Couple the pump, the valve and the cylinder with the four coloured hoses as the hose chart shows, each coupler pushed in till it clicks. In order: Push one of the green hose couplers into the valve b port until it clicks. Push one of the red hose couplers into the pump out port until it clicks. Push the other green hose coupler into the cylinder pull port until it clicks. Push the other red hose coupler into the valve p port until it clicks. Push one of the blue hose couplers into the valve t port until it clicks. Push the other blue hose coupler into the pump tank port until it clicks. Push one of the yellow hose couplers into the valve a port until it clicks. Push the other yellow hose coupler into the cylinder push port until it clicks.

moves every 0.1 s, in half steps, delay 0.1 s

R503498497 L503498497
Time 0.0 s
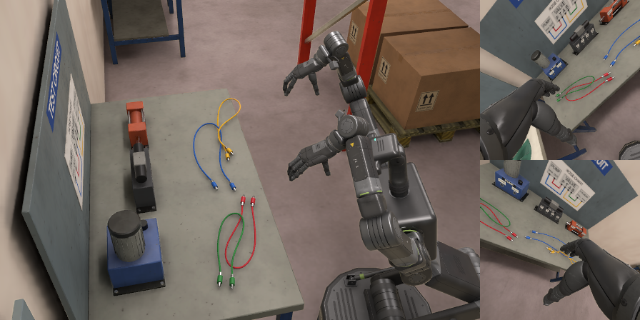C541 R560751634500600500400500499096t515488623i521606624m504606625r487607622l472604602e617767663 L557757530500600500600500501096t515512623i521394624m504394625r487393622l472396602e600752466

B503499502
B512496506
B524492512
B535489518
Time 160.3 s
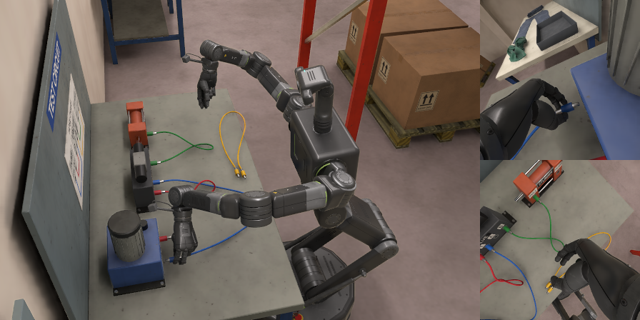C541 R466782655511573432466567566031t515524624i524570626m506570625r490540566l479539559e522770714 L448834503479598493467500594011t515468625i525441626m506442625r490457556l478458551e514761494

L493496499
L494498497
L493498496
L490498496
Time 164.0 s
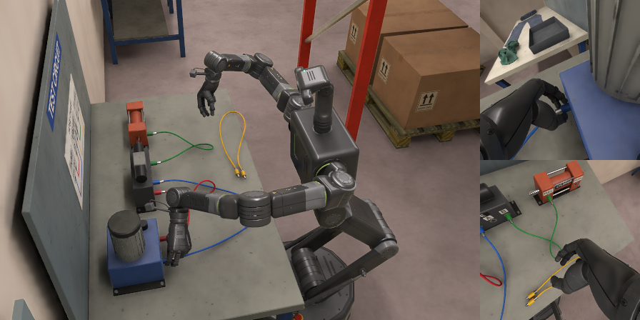C541 R470793655522584451438551559031t515524624i524570626m506570625r490540566l479539559e524773715 L443834502474596493473500596015t514469624i527437627m507439625r490457556l478458551e514762495

R515536493517452522500 L523458500t501509500i498492499m500491500l500501503
R517534494513452524500 L537438497506502500500t501507500i498494499m499493500r500502507l501502506
R518534493512452525500 L554428491513506501500t501503500i498498500l501500504
R518536493510452527500 L568424482520508503500i499500500l500500503e574450427
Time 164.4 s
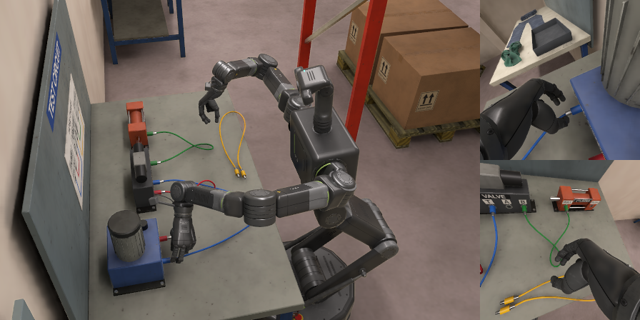C541 R473802654522592469413533537031t515524624i524570626m506570625r490540566l479539559e530775718 L448825502474596496474497596032t515477624i525430626m507430625r490459561l478460555e517757491

R518536493507452527500 L579428474525510503500r500500502l500500502e590456420
R518538496503452528500 L583434467530514501500r500500502
R518542496500454528500 L586438464533516501500r500500502
R518542496499460524500 L589440461535516501500r500500502l500500501
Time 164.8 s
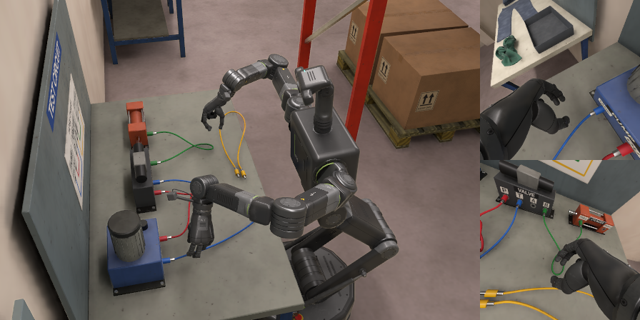C541 R476811654512597479401513504031t515524624i524570626m506570625r490540566l479539559e542778722 L464810497472595516483478596032t515477624i524430626m506430625r490459564l478460558e536748475

R517538497497464520500 L589442461537516502500
R513532498497472517500e555506507 L586444461535516501500
R510528498497480511500e537508502 L583444461535516498500l501501501
R506516500499490507500 L583442464534516497500
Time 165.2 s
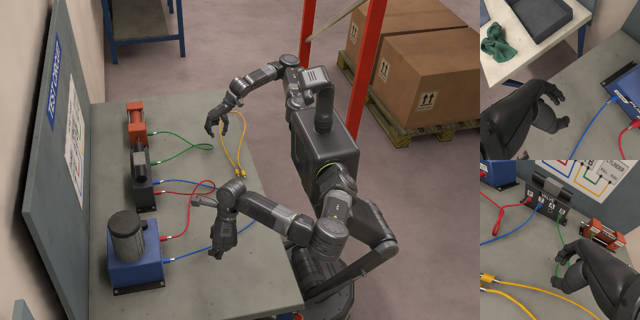C541 R479818653504598480402500482031t515524624i524570626m506570625r490540566l479539559e556779724 L481799491473588540493457590032t515477624i524430626m506430625r490459566l478460559e562752459

L579446465530514498500
L570452468524510498500
L561458473518508498500
L546468481511506497500
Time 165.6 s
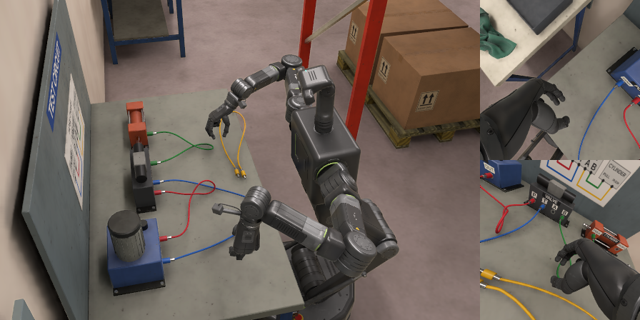C541 R479820653501598479403497477031t515524624i524570626m506570625r490540566l479539559e558779724 L500786484479576562501437578032t515477624i524430626m506430625r490459566l479461559e580760453

L532476487507504499500
L515488493504502499500
hold
hold
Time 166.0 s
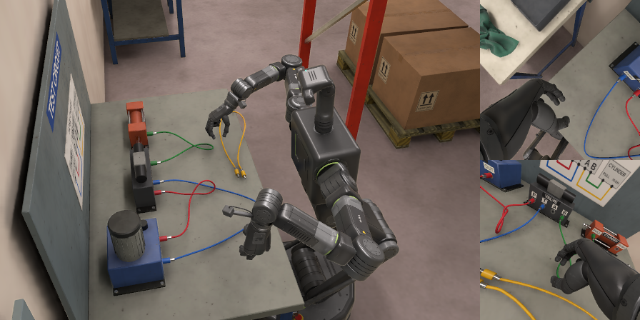C541 R479820653502598479403497477031t515524624i524570626m506570625r490540566l479539559e558779724 L506782482481573566503433574032t515477624i524430626m506430625r490459566l479461559e585764453

hold
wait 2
R497500500 L496500501
R494502500
hold
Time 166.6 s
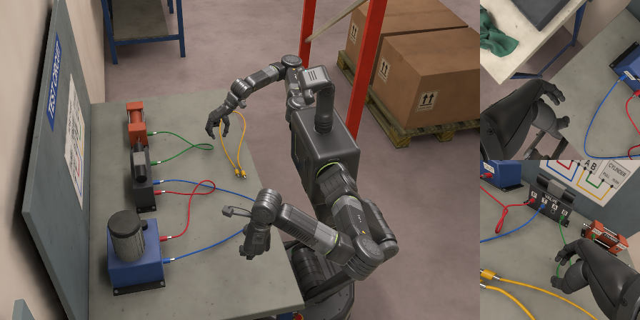C541 R479820653502598479403497477031t515524624i524570626m506570625r490540566l479539559e558779724 L506782482481573566503433574032t515477624i524430626m506430625r490459566l479461559e585763453

hold
R500498500
hold
B497505500
B491516499
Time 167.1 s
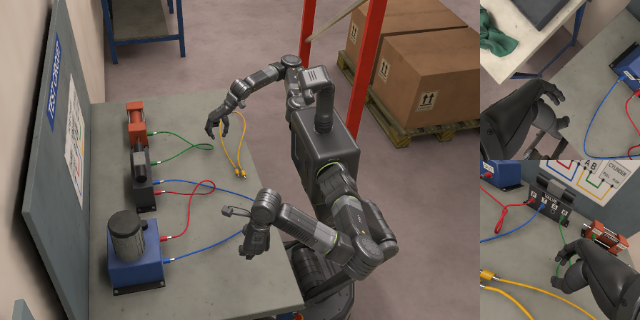C541 R479820653502598479403497477031t515524624i524570626m506570625r490540566l479539559e558779724 L506782482481573566503433574032t515477624i524430626m506430625r490459566l479461559e585763453

R503498497500500500500 B483529499
B476539499
B472545499
B472546498
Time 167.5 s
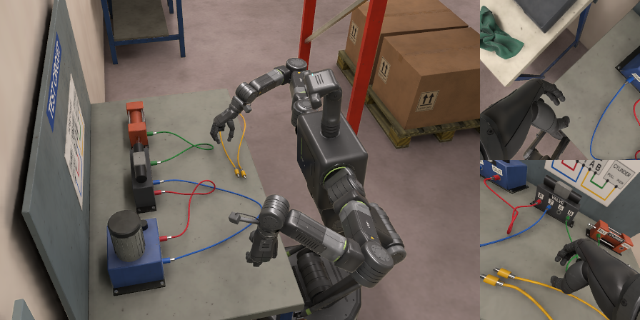C541 R487821645502598479403497478031t515524624i524570626m506570625r490540566l479539559e567779715 L514782473482573566503433574032t515477624i524430626m506430625r490459566l479461559e594764443

R497500503 B475543498
B481533498
L489498506 B488520499
B495507500
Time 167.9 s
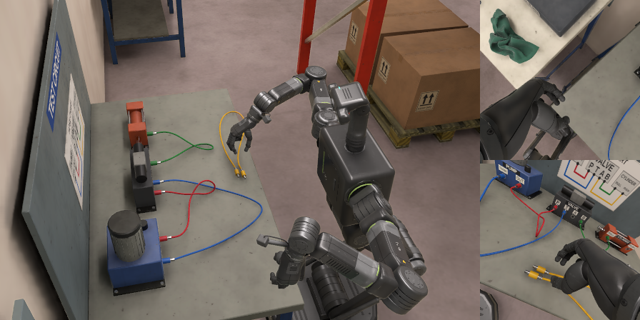C541 R503820629501598479402497478031t515524624i524570626m506570625r490540566l479539559e582779699 L529782458481572567504433574032t515477624i524430626m506430625r490459566l479461559e607763428

hold
hold
hold
hold
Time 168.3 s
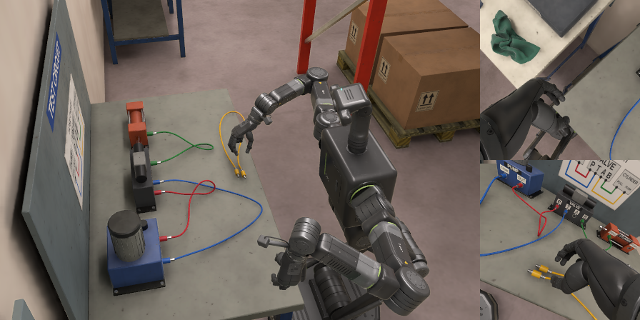C541 R504821628502598479402497478031t515524624i524570626m506570625r490540566l479539559e584779698 L529782457482573566503433574032t515477624i524430626m506430625r490459566l479461559e608763426

hold
hold
hold
hold
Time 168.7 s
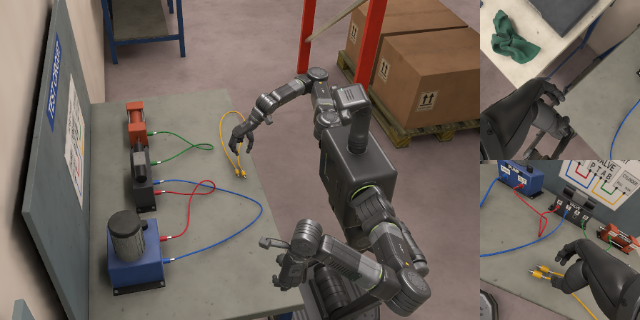C541 R505820627501598479402497478031t515524624i524570626m506570625r490540566l479539559e584779698 L530782456482573566503433574032t515477624i524430626m506430625r490459566l479461559e609763426

R503518497500498500500
R507540490500496500500
R511560486500494500500
R513574481500494500500
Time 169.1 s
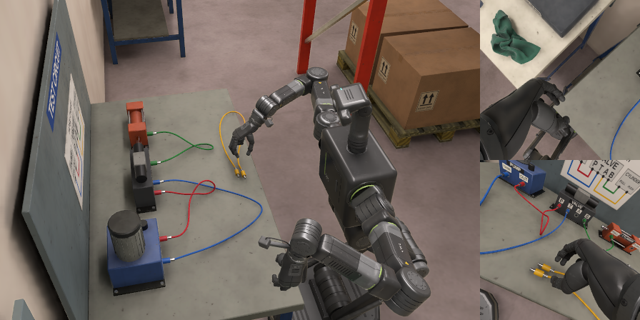C541 R505824627502598479403497477031t515524624i524570626m506570625r490540566l479539559e584779698 L530782456482573566503433574032t515477624i524430626m506430625r490459566l479461559e609763426

R510574484499496499500
R507564487499496499500
R504550493
R501534496
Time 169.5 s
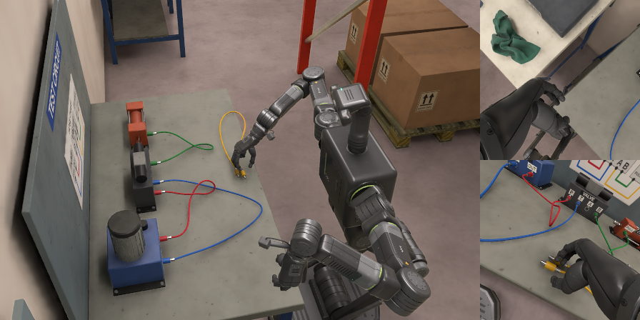C541 R508839623503598479404497473031t515524624i524570626m506570625r490540566l479539559e582778698 L530782456482573566503433574032t515477624i524430626m506430625r490459566l479461559e609763426

R500516497
R499504499
hold
Rm500502501
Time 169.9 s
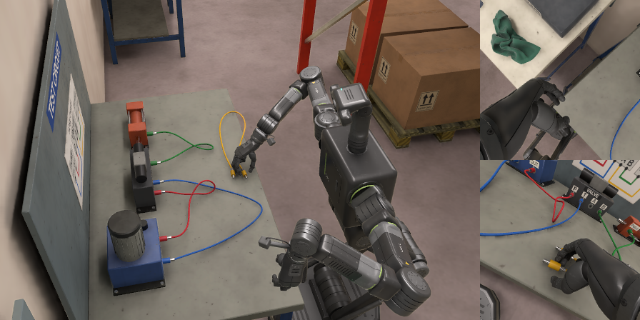C541 R508844623503598479404497473030t515524624i524570626m506569625r490540566l479539559e580778698 L530782456482573566503433574032t515477624i524430626m506430625r490459566l479461559e609763426

Rt500502501i500496500m500499501
R493502499t500504501i500494500m500496501
R486502497t500505500i500494500
R486504497500500500500t500507499i500494499m500495500
Rt500507499i500494499m500496500
R496504501500502503500i500494500m500496501
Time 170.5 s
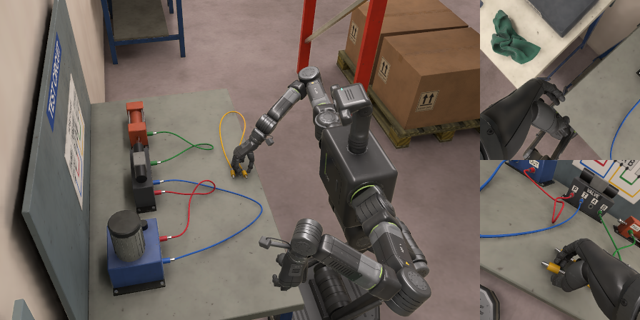C541 R506844622503598479404497473021t515527625i524564626m506563625r490540566l479539559e578778697 L530782456482573566503433574032t515477624i524430626m506430625r490459566l479461559e609763426

Rt500504500
R500504503499500501500t500499500i500501500m500496501
R501504501499500501500m500495500
Rm500495500
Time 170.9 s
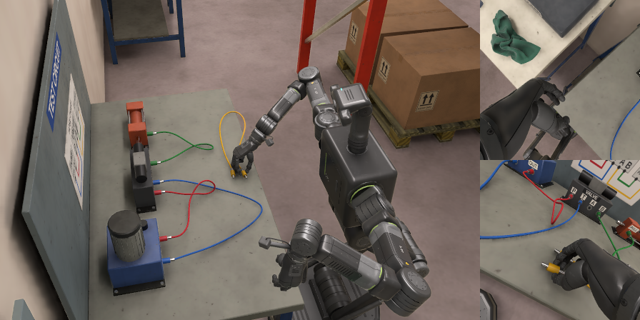C541 R506843622501598479404495473014t515530625i524560626m506559625r490540566l479539559e578778697 L530782456482573566503433574032t515477624i524430626m506430625r490459566l479461559e609763426

Rt500502500i500499500m500500499
Rt501511498i499495499m500498499r500500499l500500499
Rt501519495i499491498m500494497r500500497l501500497
Rt502523492i498489496m499490495
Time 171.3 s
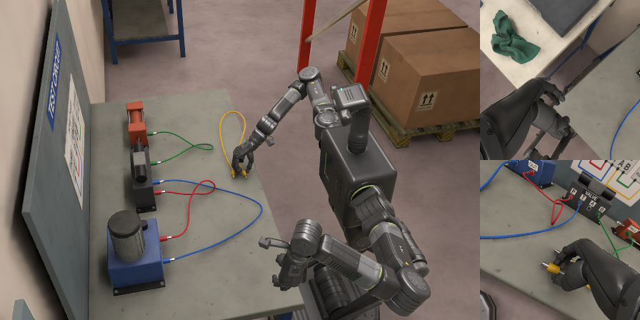C541 R506844622500598478404494473015t515529625i524561625m506557625r490540566l479539559e579778698 L530782456482573566503433574032t515477624i524430626m506430625r490459566l479461559e609763426

R499500501t502520492r500500497
R499482501t502521493i498488496m499489496r500500497l501500497
R499460501500504500500
R496436501500518500500t501514496i499492497m500493497r500500497
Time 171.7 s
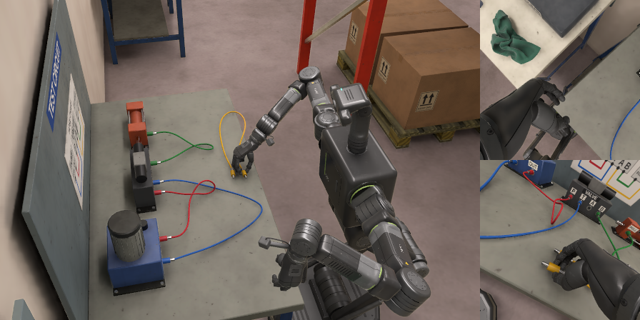C541 R506843622501598478404495473011t515532624i524560625m506557625r491540562l479539556e579778698 L530782456482573566503433574032t515477624i524430626m506430625r490459566l479461559e609763426

R494430500501530499500r500500497l500500498e497510500
R494452500501524499500t501516495i498492497m500492496
R496482499500510500500t502519494i498491497r499501497l500501498
Rt502521493i498490497m499491496
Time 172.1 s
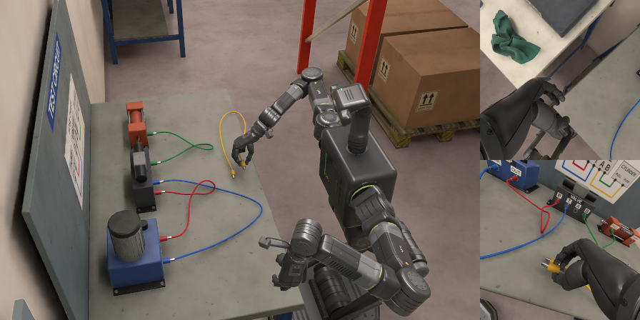C541 R505830622497598479401495488011t515532624i524559625m506557625r491540559l479539553e580779698 L530782456482573566503433574032t515477624i524430626m506430625r490459566l479461559e609763426

Rt502522492m499490495l500501499
R497498500499504499500i498489496r500501499l500501499
R483480500500522497500
R469462500500542497500
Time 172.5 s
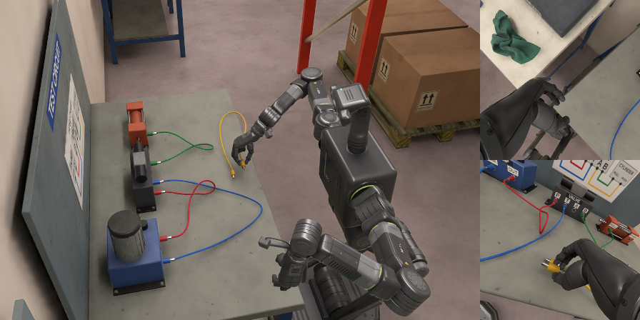C541 R505830622497598478401495491011t515532624i524559626m506557625r490541557l479540552e579779698 L530782456482573566503433574032t515477624i524430626m506430625r490459566l479461559e609763426

R460462498501554499500r500502499l500501500
R456474499501558499500
R453484499500558500500
R450494499499558499500
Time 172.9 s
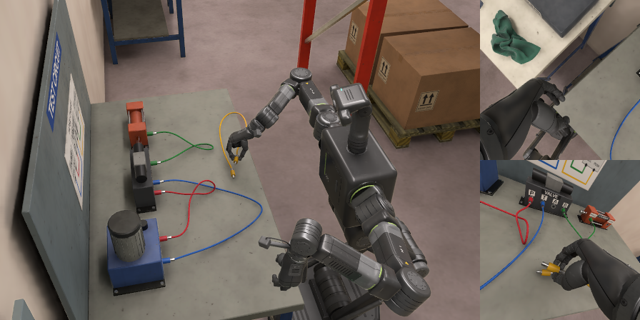C541 R497824622491598481403497526011t515532624i524559625m506557625r490543556l478542551e564779695 L530782456482573566503433574032t515477624i524430626m506430625r490459566l479461559e609763426

R452500498500558497500
R452504498500556497500e406490450
R453506499500556500500
R452506500500556500500
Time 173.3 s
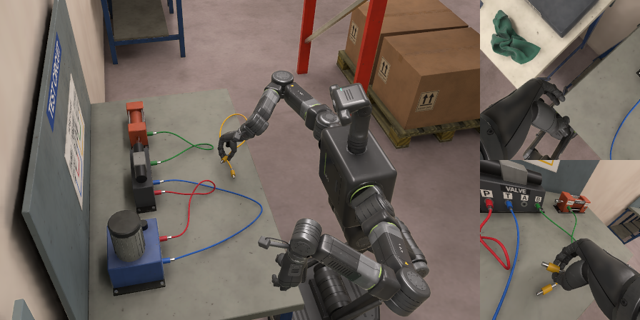C541 R487823622486598485422498563011t515532624i524559625m506557625r490543556l478542551e544777687 L530782456482573566503433574032t515477624i524430626m506430625r490459566l479461559e609763426

R450508499499556499500
R446506498499554499500
R448506499499548499500t501515495i499493497m499493496
R450506499499542499500e454490452
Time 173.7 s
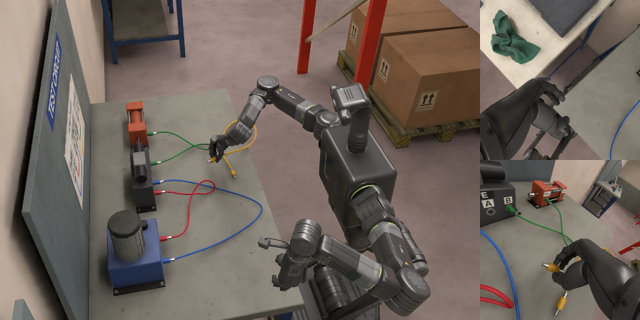C541 R476825622481598491454499589011t515532624i524559625m506557625r490543556l478542551e529777675 L530782456482573566503433574032t515477624i524430626m506430625r490459566l479461559e609763426

R458506500500532500500m499493497e464480459
R465502502500524500500t502516495i498492498m500492497e476478471
R482500502t502515496e487484482
R494498503499504501500e496492493
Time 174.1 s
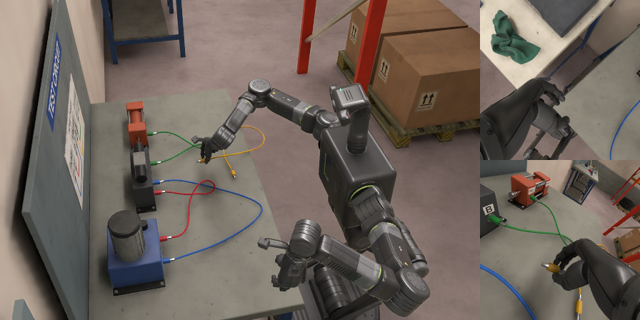C541 R466826622480598495478500597011t514532624i524559625m506558625r490543556l478542551e521774666 L530782456482573566503433574032t515477624i524430626m506430625r490459566l479461559e609763426

hold
hold
hold
hold
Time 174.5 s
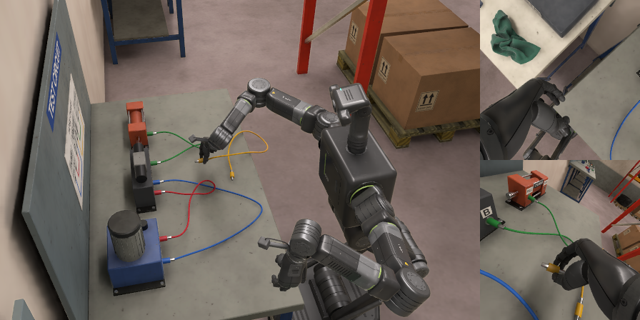C541 R465826622480598495479500598011t515532625i523559626m507557625r490543556l478542551e521773666 L530782456482573566503433574032t515477624i524430626m506430625r490459566l479461559e609763426

hold
R504498501
hold
hold
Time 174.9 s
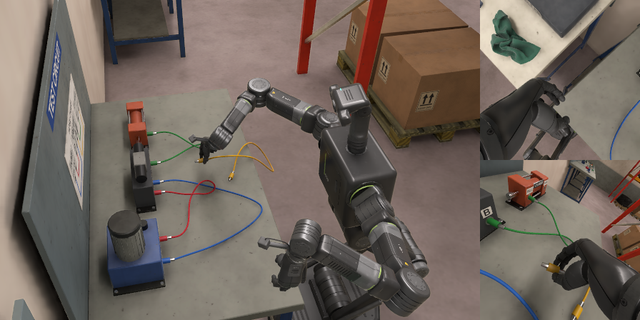C541 R465826622480598495479500598011t515532625i523559626m507557625r490543556l478542551e521773666 L530782456482573566503433574032t515477624i524430626m506430625r490459566l479461559e609763426

hold
hold
hold
B505500500
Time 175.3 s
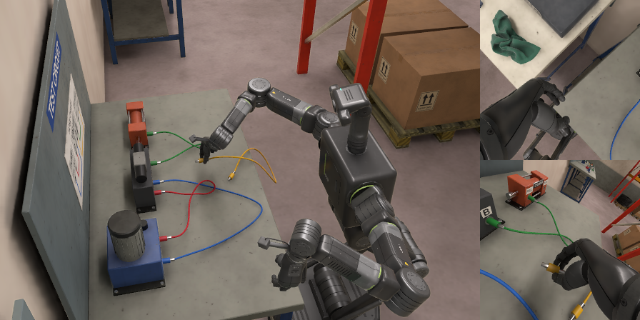C541 R466826622480598495479500598011t515532625i523559626m507557625r490543556l478542551e521773666 L530782456482573566503433574032t515477624i524430626m506430625r490459566l479461559e609763426

Rt503516495i499493497 B517500501
B531500502
R489504500501500499500 B539500503
B538500503
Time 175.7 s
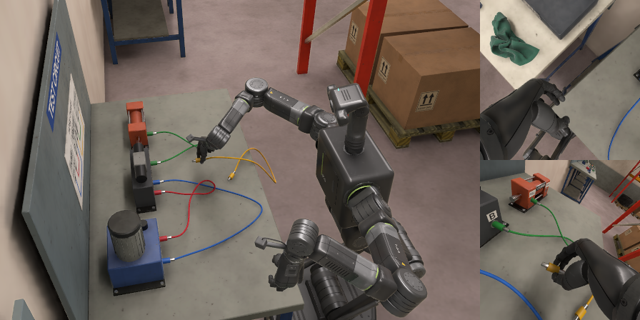C541 R460825621479598495479500598011t515532625i524559625m507557625r490543556l478542551e514773664 L525781454481573566504433574032t515477624i524430626m506430625r490459566l479461559e602763425

B528500502
B512500501
hold
hold
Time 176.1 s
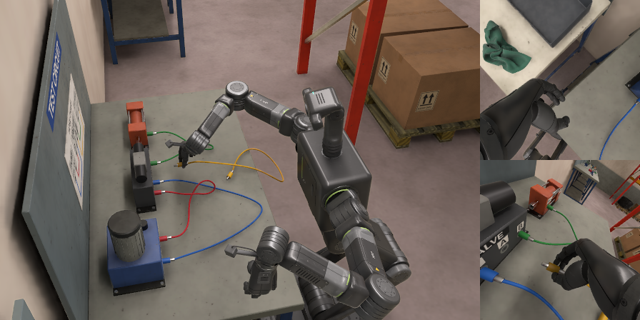C541 R444827617481598496478500598011t516532625i524559625m507557625r490543556l478542551e502773661 L510783450482573566502433574032t515477624i524430626m506430625r490459566l479461559e592763422

hold
hold
hold
hold
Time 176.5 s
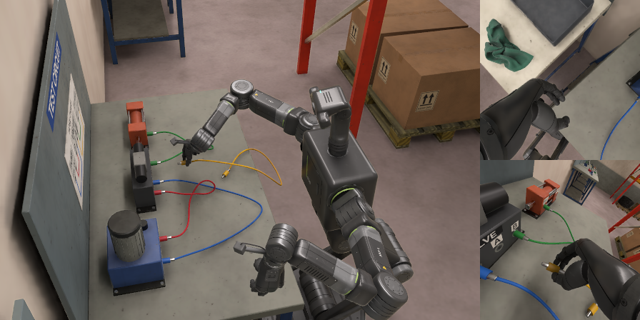C541 R448826617479598496478500598011t516532625i524559625m507557625r490543556l478542551e502773661 L514782451481573566503433574032t515477624i524430626m506430625r490459566l479461559e592763422

hold
hold
hold
hold
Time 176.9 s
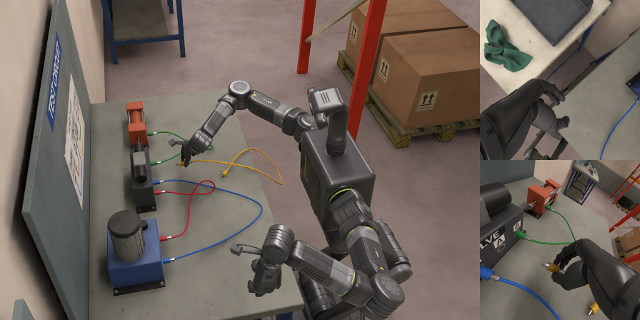C541 R447826617480598496478500598011t516532625i524559625m507557625r490543556l478542551e502773661 L512782451481573566502433574032t515477624i524430626m506430625r490459566l479461559e592763422

hold
hold
hold
R490504499 L501498501
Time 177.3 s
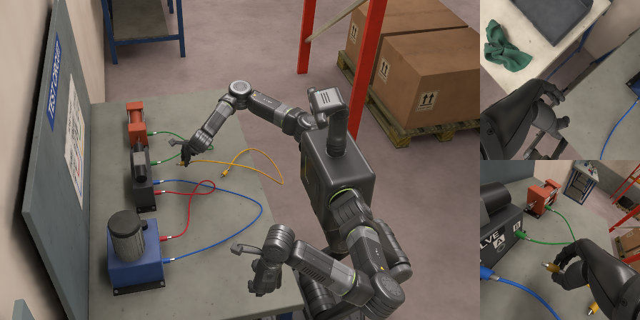C541 R447826617480598496478500598011t516532625i524559625m507557625r490543556l478542551e502773661 L512782451481573566503433574032t515477624i524430626m506430625r490459566l479461559e592763422

R476512496500502500500
R459518493501504499500
R449520489500504497500
R442522488500504497500
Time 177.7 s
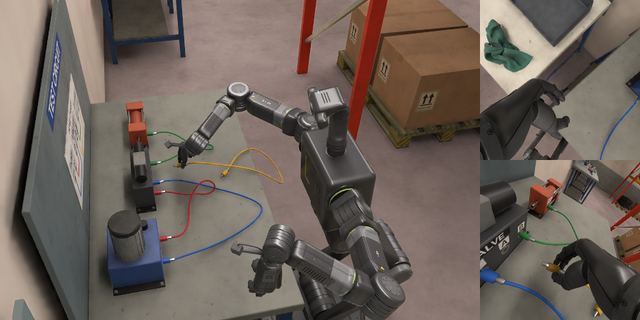C541 R442829616480598496480500598011t516532625i524559625m507557625r490543556l478542551e500774658 L513782451481573566503433574032t515477624i524430626m506430625r490459566l479461559e592763422

R440520489501504499500t502517494i499492497m499491495
R448514491500504500500t502520493i498491497m499490495
R457506492t502521492i498490496m499489494
R467502493t502518494i498491497m499491496
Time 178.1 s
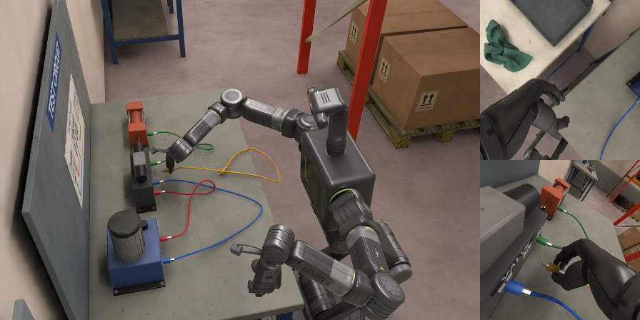C541 R430833614482598497483500598011t516532624i524559625m507557625r490543556l478542551e494776649 L512782451481573566502433574032t515477624i524430626m506430625r490459566l479461559e592763422

R477498497t502515496i499493498m499492497
R489498500
Rt501515495m499492496
R501498501
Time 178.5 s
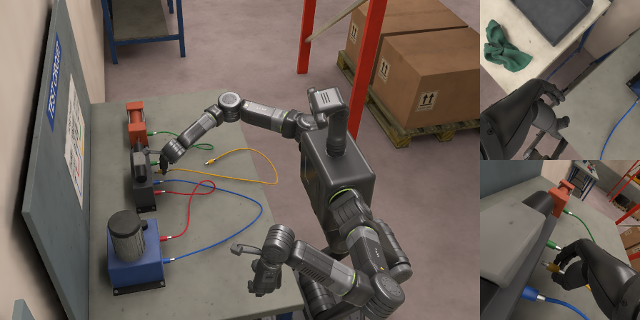C541 R424834612482598497483500599011t516532625i524560625m506557626r490543556l478542551e492777645 L512782451481573566503433574032t515477624i524430626m506430625r490459566l479461559e592763422

hold
hold
hold
hold
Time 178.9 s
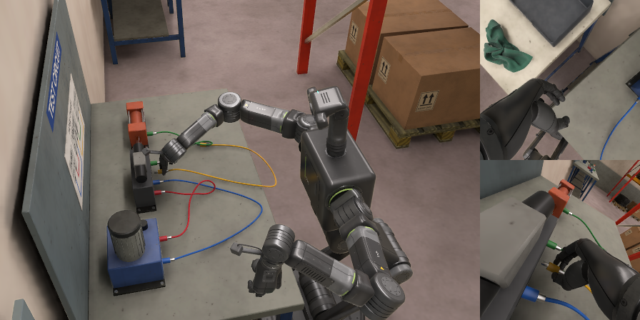C541 R424834612482598497483500599011t516532624i524559625m506556625r490543556l478542551e492777645 L512782451481573566503433574032t515477624i524430626m506430625r490459566l479461559e592763422

hold
R499496499
R494494497
R493494496
